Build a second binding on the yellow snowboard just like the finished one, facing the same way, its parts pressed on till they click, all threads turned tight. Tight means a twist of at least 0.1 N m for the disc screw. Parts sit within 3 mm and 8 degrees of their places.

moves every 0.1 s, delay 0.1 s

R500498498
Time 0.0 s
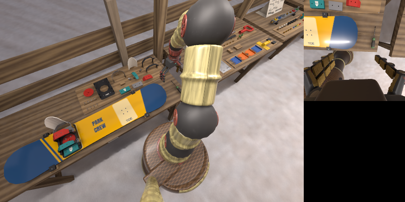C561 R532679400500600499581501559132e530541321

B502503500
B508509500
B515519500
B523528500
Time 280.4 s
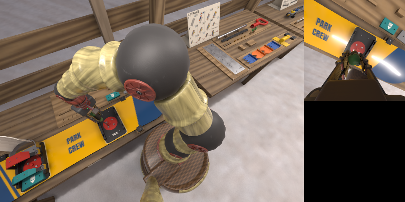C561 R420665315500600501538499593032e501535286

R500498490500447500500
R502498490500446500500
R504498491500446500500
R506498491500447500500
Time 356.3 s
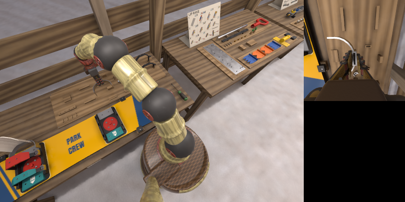C561 R400690391500600501447499585014e469567330

R510493450
R510493450
R511493450
R511494451
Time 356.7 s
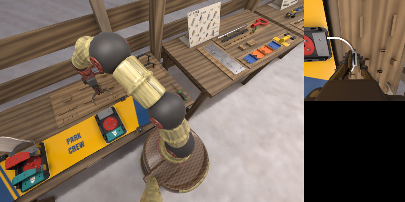C561 R404688370500600501447499585014e473557317

R510495454499499500500
R508500465
R505504478
R502504490
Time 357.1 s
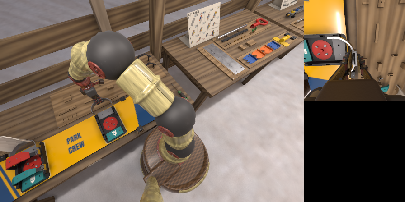C561 R407687352500600501447499585014e477551308

hold
hold
R502497500
hold
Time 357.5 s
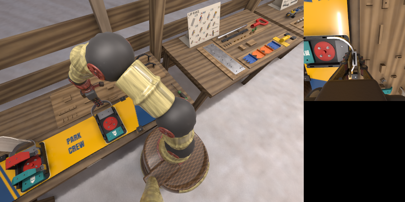C561 R408688349500600500447500585014e477551307

hold
hold
R501497499
hold
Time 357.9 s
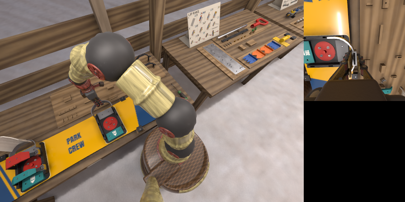C561 R408688349500600500447500585014e477551307

hold
hold
hold
R501501501
R501504501
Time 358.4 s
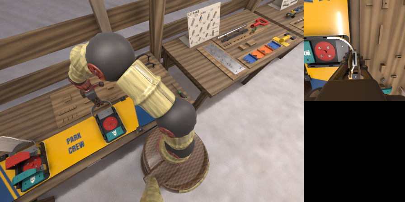C561 R408688349500600500447500585014e477551307

R501506500
R501505499
R502504499
R502503500
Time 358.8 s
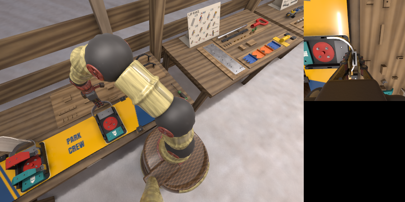C561 R407691349500600500447500585014e476552308

R502502499
R502500499
hold
hold
R502502499
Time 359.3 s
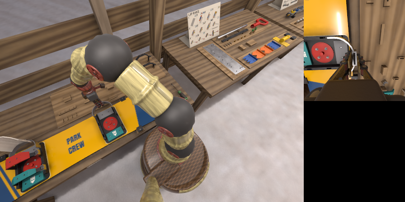C561 R408692349500600500447500585014e475553308

R502506499
R502508499
R502508499
R502510499501500500500
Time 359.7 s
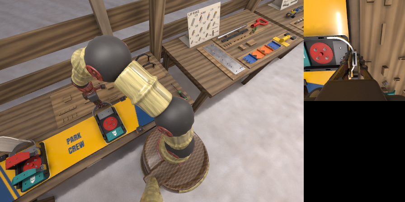C561 R408695349500600500447500585014e474554308

R502511499502500501500
R502514499503500502500
R502518499504500502500
R502518499
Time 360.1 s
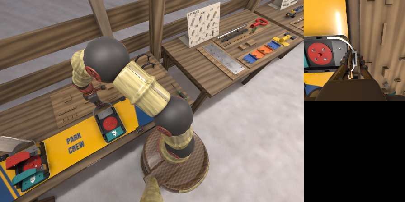C561 R407696349499600501447499585014e472555309

hold
hold
R502509499500500500500
R502502499498500499500
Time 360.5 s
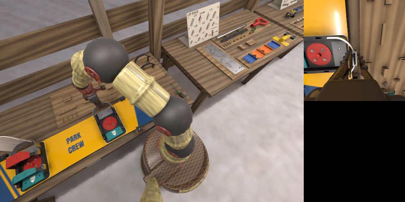C561 R405697350499600502447497585014e471555310

R502498499498500499500
R502495499
R502494499
hold
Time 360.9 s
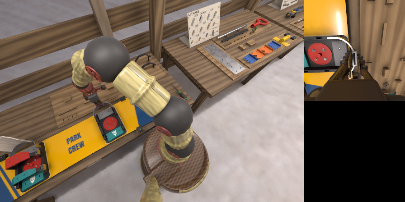C561 R407696349500600500447500585014e473555309

hold
R502496499
R502497499499500500510
hold
hold
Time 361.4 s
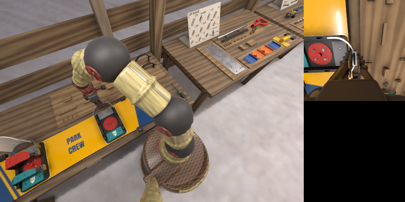C561 R408696349500600500447500585014e474554309

hold
hold
hold
R501500500
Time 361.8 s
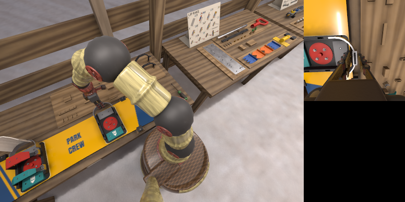C561 R408696349500600500447500585024e474554309

hold
hold
hold
R502486500
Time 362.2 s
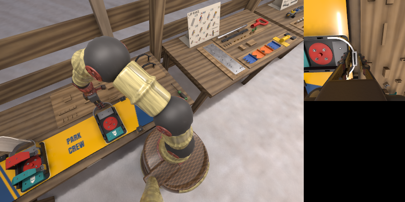C561 R408696349500600499447500585024e474555309

R503475502500500500518
R511471512
R521475523
R528485533
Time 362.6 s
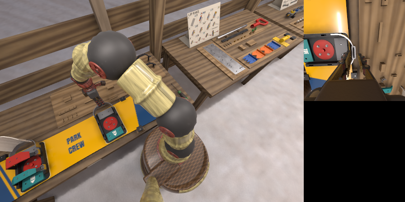C561 R409688351500600500447500585024e478551308

R533494539
R534499541
R534498541
R534498540501501499500
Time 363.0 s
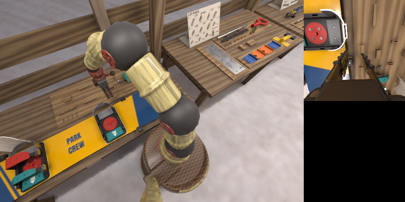C561 R422685366500600499447501585042e484549314

R535498540
R534498541
R534498541501500500500
R534498541
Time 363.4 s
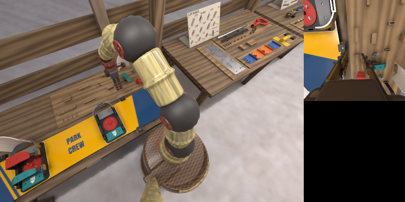C561 R437685386500600499448501585042e490550322

R535498541
R535498540
R534499540501501499500
R534498540
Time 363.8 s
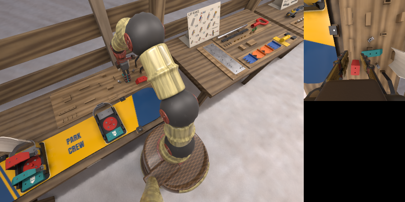C561 R452684404500600499448501586042e495553330

R534498540
R534498540
R534499540
R533498540501501500500
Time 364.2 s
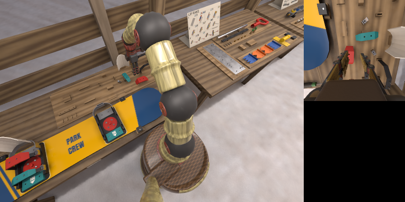C561 R466684421500600499449501586042e500557339

R533498540
R533498539
R533498539
R530498535
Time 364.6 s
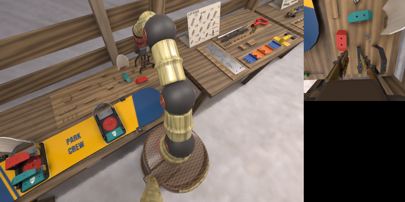C561 R480684439500600499449501586042e506563349

R524498528
R513498515
hold
hold
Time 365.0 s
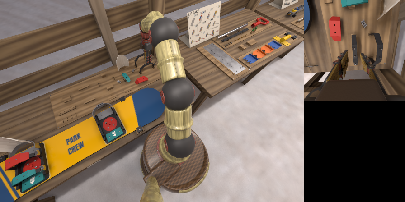C561 R488685449500600499450501586042e510569356

R499498497
hold
hold
R499498499
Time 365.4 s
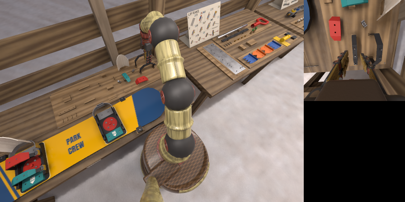C561 R488684449500600500449500586042e510569356

R498498498
hold
hold
hold
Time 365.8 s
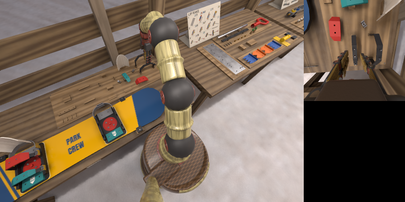C561 R488684449500600500449500586042e510569356

R500508499
R499517499500499500500
R498521499500498500500
R498518499
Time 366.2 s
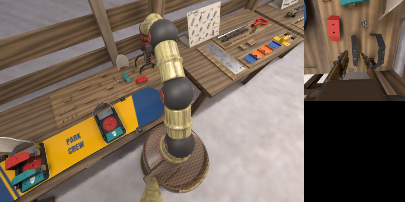C561 R488690449500600500449500586042e510571358

R499515498
R500512498
R500506498
hold
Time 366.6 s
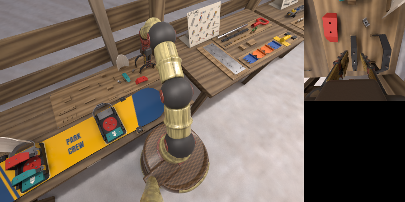C561 R487696449500600500448500585042e509575359

hold
R500498498500500500460
R500498499500500500460
R500498499501500500460
hold
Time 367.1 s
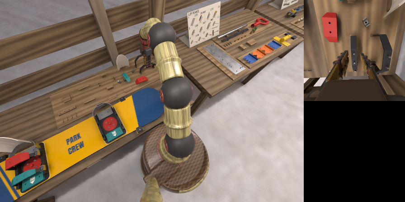C561 R487697449500600500448500585042e509575360

R500498498500500500460
hold
hold
hold
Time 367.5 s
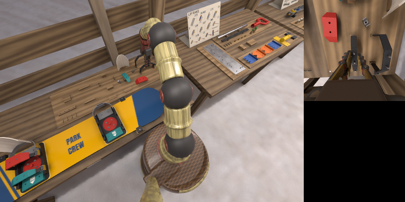C561 R487697449500600500448500585019e509575360

hold
hold
R500497498
R500492498
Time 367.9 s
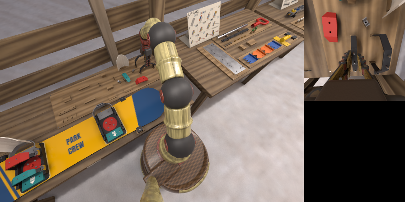C561 R487697449500600500448500585019e509575360

R500486499
R500482499
R500483499
R500489498
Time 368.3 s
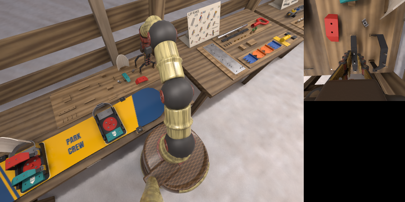C561 R487692449500600500448500585018e509573358

hold
hold
hold
hold
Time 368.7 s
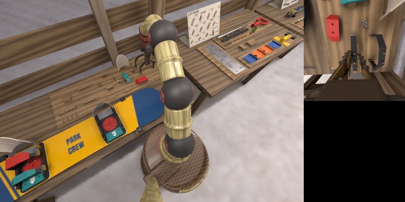C561 R487690449500600500448500585018e509572358

hold
R499497498
hold
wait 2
R498490493
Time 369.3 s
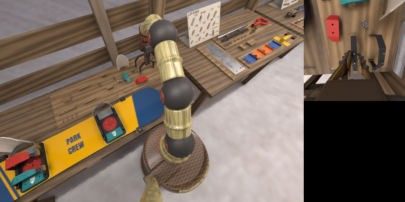C561 R487690449500600500448500585018e509572358

R495482484
R490481469
R485486456
R482489450
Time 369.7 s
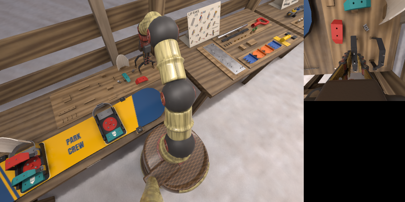C561 R485685442500600500448500585018e509565351

R481489450
R481490450
R482490450
R482489449
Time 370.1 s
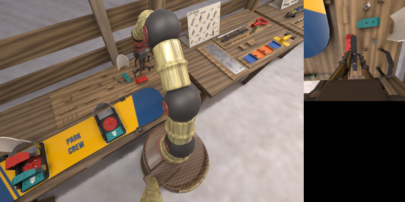C561 R477681422500600501448499585018e507554338

R482489449
R481489449
R481490449
R482490450
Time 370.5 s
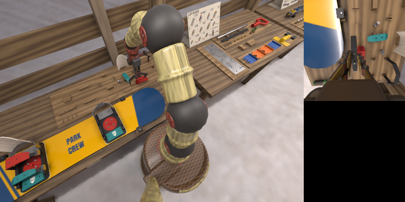C561 R469677400500600501448499585018e506545323

R483489450
R482489450
R482490450
R482490450
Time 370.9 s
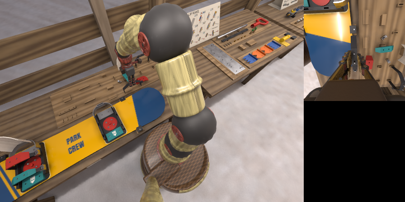C561 R462673379500600501448499585018e507539309

R482489450
R483489451
R483489451
R482489450
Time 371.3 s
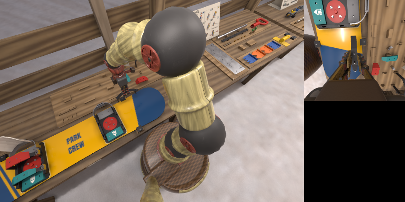C561 R455670360501600501448499585018e509535296

R482489450
R482489451499499501500
R482489451
R482489450
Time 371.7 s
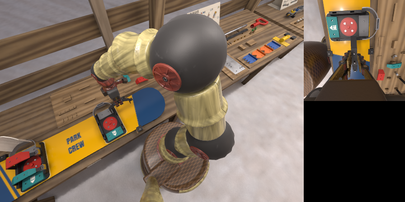C561 R447666339501600501448499585018e513533286

R482491450
R483495453
R485500457
R488508466
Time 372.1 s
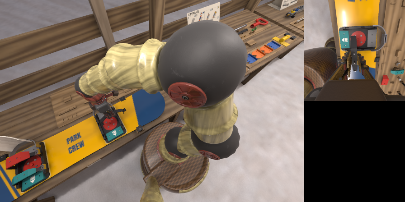C561 R438663316501600502447499585018e516531281

R491517475
R495525486
R498529495
R501530499
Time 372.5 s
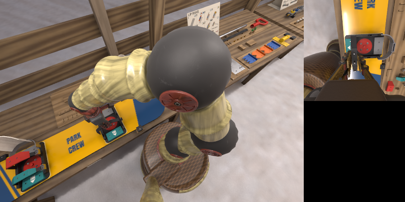C561 R434670305501600501447499585018e511533281

R502525500
R502514499
R501503500
hold
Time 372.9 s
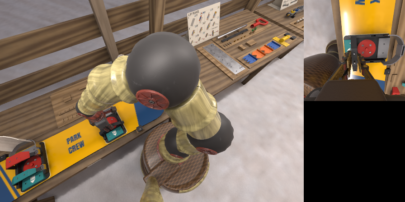C561 R434681304500600500447500585018e504536283

hold
hold
hold
R502499500
R502499501
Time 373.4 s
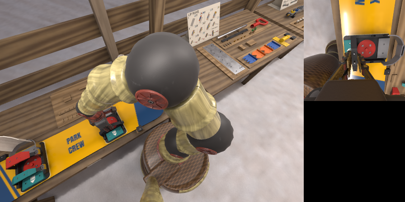C561 R434681305500600501447500585018e504536283

hold
hold
hold
R502502500
R503505500
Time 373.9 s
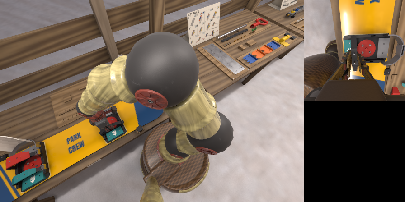C561 R434681305500600501447500585018e504536283

R502506500
R501505500
R501504500
R502504500
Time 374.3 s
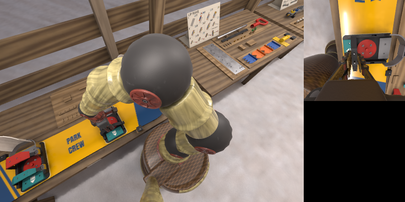C561 R434684305500600501447500585018e502537284

hold
hold
hold
hold
R501502500
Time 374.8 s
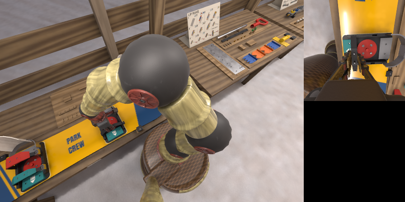C561 R435685305500600501447500585018e501537284

R501506500
R501508500
R501508499
R502510499
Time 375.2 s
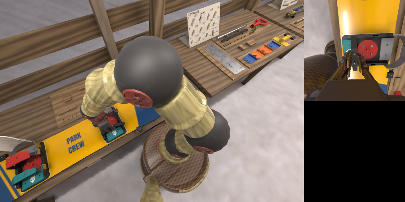C561 R434688305500600501447500585018e499538285

R502511500
R502515499
R502519499
R502520499
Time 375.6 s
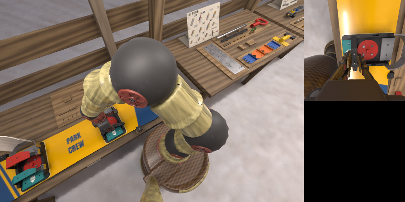C561 R433689306500600501447499585018e495539286

hold
hold
R502511499
R502503499
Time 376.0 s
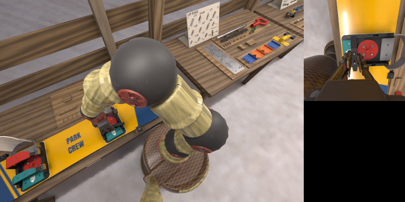C561 R433689306500600501447499585018e495539286

R502499499
R502496499
R502495499
hold
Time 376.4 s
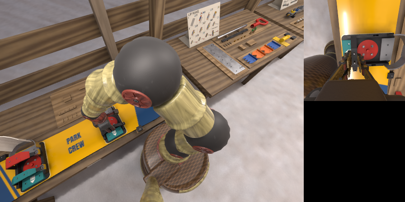C561 R435689305500600501447499585018e498539285

hold
R502497499
R501498499500500499511
hold
hold
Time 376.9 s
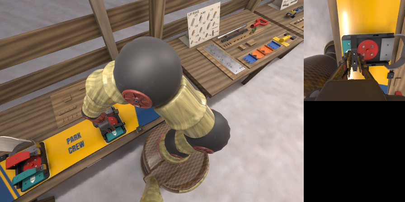C561 R435689305500600501447499585018e499539284

hold
hold
hold
hold
R502499500500500500500
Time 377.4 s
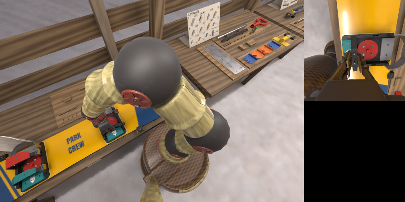C561 R434689305500600501447499585022e498539285

hold
hold
hold
hold
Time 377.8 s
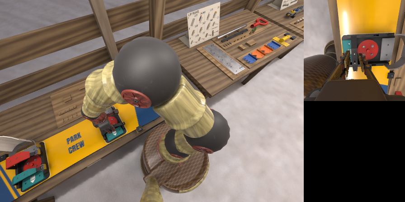C561 R435689305500600501447499585030e498539285

R501486500
R502475503500500500513
R506471516
R510475531
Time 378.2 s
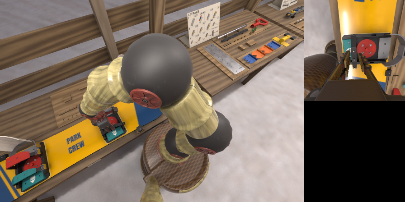C561 R435683307500600501447499585030e502537284

R512484544
R513494550
R514499552
R515499553
